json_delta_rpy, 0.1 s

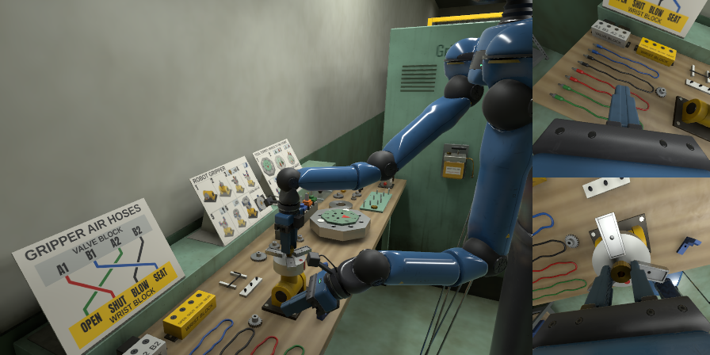R 599 103 999, 1 0 -100, -32 -95 0, 31. L 539 405 999, 82 5 -57, 5 -100 0, 0. Base. Camera 388 1111 1542, 26 -92 -29, -97 -26 -3

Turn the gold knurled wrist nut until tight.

{"right": {"rotation": {"roll": 0.0, "pitch": 0.0, "yaw": -12.6}, "grip": 0.01}}
